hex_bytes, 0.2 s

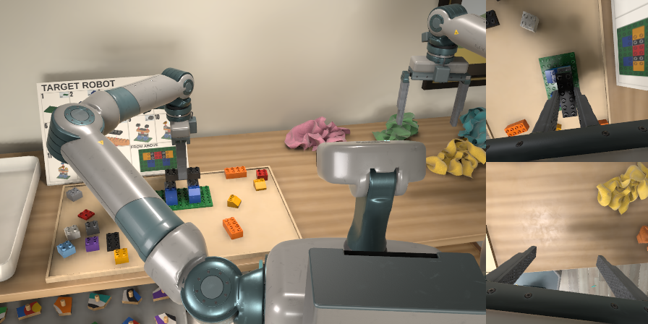R 481 599 1204, 0 100 0, 100 0 -5, 128. L -162 764 1210, 0 100 -1, -16 1 99, 30. Base. Camera 859, 0 52 86, 100 -1 0

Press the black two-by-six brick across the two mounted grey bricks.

8008008008008008000007FB7FF8347EE7F67FBFF9800800800
